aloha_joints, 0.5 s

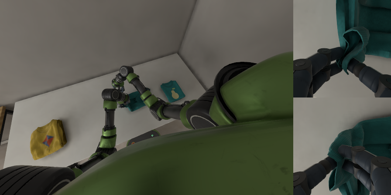R joints -17 19 87 47 -87 118, 552 34 144, -5 17 -98, -8 -98 -17, 0, tips 0 -10 146, 12 3 147, -12 5 147. L joints -25 -1 116 25 -97 123, 422 35 143, 5 17 -98, 3 -98 -17, 0, tips 0 10 144, 12 -6 147, -12 -5 147. Torso joints 677. Base. Camera 90 -25 881, 39 -17 -90, -39 -92 0
[-0.442, -0.010, 2.023, 0.445, -1.696, 2.148, 0.00, 0.000, 0.010, 0.144, 0.012, -0.006, 0.147, -0.012, -0.005, 0.147, -0.300, 0.328, 1.518, 0.813, -1.514, 2.063, 0.00, 0.000, -0.010, 0.146, 0.012, 0.003, 0.147, -0.012, 0.005, 0.147, 0.677, 0.000, 0.000, 0.000]

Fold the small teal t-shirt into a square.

[-0.440, -0.008, 2.021, 0.448, -1.695, 2.146, 0.00, 0.000, -0.015, 0.130, 0.012, 0.017, 0.135, -0.012, 0.015, 0.135, -0.302, 0.328, 1.517, 0.812, -1.512, 2.065, 0.00, 0.000, 0.018, 0.129, 0.012, -0.017, 0.135, -0.012, -0.016, 0.135, 0.677, 0.000, 0.000, 0.000]
